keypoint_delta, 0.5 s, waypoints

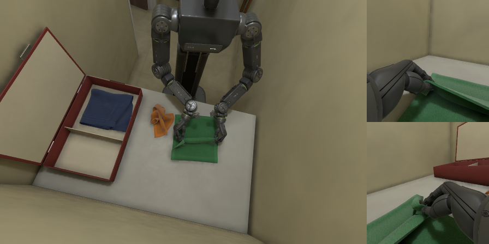R 91 1050 290, 15 59 -79, -92 -21 -33, 1, tips 12 32 105, 19 44 106, 4 46 107, -10 38 102, -23 40 92. L 296 1050 281, -46 64 -61, -61 27 75, 0, tips 10 -36 105, 19 -44 106, 2 -44 106, -10 -38 102, -23 -40 92. Base. Camera 1097, 9 93 35, 99 -10 0

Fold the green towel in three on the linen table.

R500508506495499498503501501t505536479i496476488m500487493r500500500l500500500 L502510505500501500500501499t508462477i497522489m502512493r500500500l500500500
